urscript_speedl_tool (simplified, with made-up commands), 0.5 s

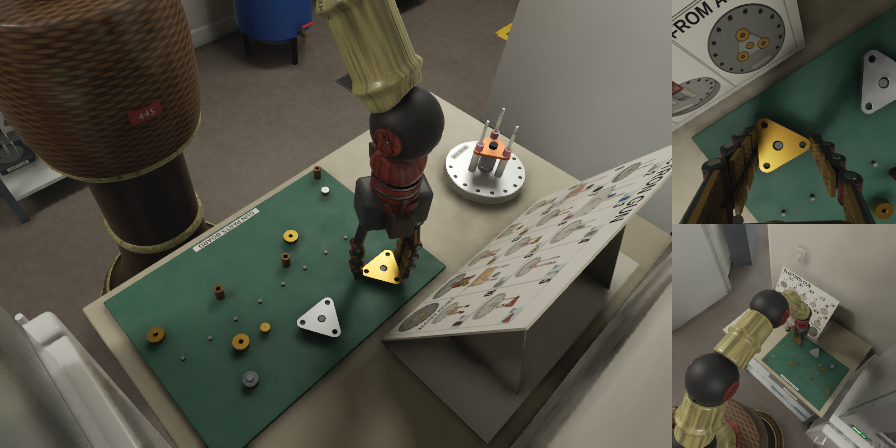R 84 628 427, -1 100 0, -97 -1 -23, 58. Base. Camera 666, 2 78 63, 100 -2 0

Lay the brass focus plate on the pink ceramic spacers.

speedl(in_tool([0.000, 0.000, 0.000, 0.01, 0.00, 0.00]), a=5)
rq_move(161)
set_base([0.000, 0.000, 0.000])
